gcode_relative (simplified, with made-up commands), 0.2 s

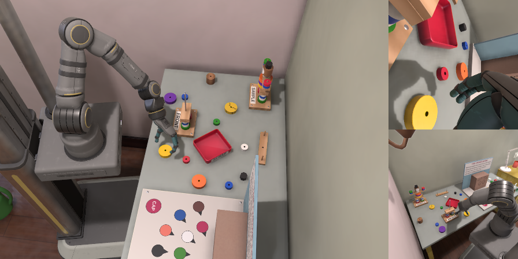R 340 5 812, -27 -32 -91, 76 -65 1, 63, tips 13 1 104, 18 77 106, 4 77 105. Base. Camera 399 -717 1961, 4 56 -83, 100 -8 -1

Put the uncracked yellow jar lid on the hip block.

G91 G1 X0.3 Y0.5 Z-12.4 A-0.1 B0.5 C0.0 S63.4
